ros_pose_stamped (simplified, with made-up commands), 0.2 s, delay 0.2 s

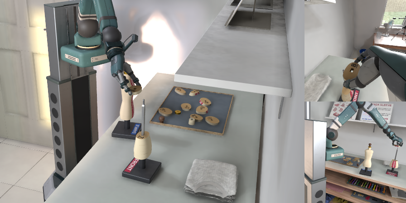R 683 -298 346, 62 23 -75, 35 -94 0, 42, tips 15 7 124, 15 84 125, 6 44 68. Base. Camera 1542 -1178 861, -60 68 -42, 74 67 3
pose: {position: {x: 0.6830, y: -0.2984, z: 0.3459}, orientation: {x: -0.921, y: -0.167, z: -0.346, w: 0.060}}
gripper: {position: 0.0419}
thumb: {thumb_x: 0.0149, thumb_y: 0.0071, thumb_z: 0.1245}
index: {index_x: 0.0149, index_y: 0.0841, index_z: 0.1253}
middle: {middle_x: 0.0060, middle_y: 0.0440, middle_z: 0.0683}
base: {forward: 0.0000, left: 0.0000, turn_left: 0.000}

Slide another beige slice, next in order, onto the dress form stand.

pose: {position: {x: 0.6888, y: -0.3182, z: 0.3445}, orientation: {x: -0.922, y: -0.160, z: -0.347, w: 0.053}}
gripper: {position: 0.0270}
thumb: {thumb_x: 0.0151, thumb_y: 0.0105, thumb_z: 0.1245}
index: {index_x: 0.0151, index_y: 0.0805, index_z: 0.1253}
middle: {middle_x: 0.0060, middle_y: 0.0439, middle_z: 0.0689}
